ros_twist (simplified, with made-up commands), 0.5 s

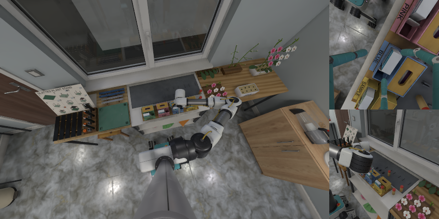R 415 -232 868, -2 0 -100, 100 -2 -2, 87, tips 0 -50 199, 43 25 199, -43 25 200. Base. Camera 36 -22 1930, 35 -8 -93, -22 -97 0

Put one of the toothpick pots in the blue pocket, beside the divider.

twist: {linear: {x: 0.002, y: -0.008, z: 0.006}, angular: {x: 0.00, y: 0.00, z: 0.00}}
gripper: {position: 0.085}
thumb: {thumb_x: 0.000, thumb_y: 0.006, thumb_z: 0.000}
index: {index_x: -0.005, index_y: -0.003, index_z: 0.000}
middle: {middle_x: 0.005, middle_y: -0.003, middle_z: -0.001}
cmd_vel: {linear: {x: 0.000, y: 0.000}, angular: {z: 0.000}}
